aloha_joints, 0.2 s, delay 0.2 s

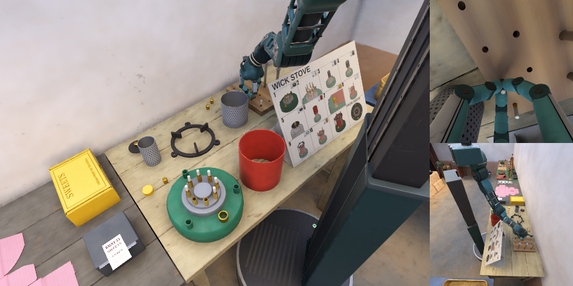R joints 67 26 50 42 -66 96, 317 -389 54, 0 -1 -100, -100 -5 0, 2, tips 0 -7 152, 9 5 152, -9 5 152. Torso joints 842. Base. Camera 85 491 707, 31 -62 -72, -93 -36 -9
[1.169, 0.450, 0.866, 0.725, -1.145, 1.670, 0.01, 0.000, -0.007, 0.152, 0.009, 0.005, 0.152, -0.009, 0.005, 0.152, 0.842, 0.000, 0.000, 0.000]

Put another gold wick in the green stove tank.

[1.172, 0.381, 1.137, 0.680, -1.306, 1.798, 0.00, 0.000, 0.003, 0.146, -0.006, -0.003, 0.141, 0.006, -0.003, 0.141, 0.842, 0.000, 0.000, 0.000]
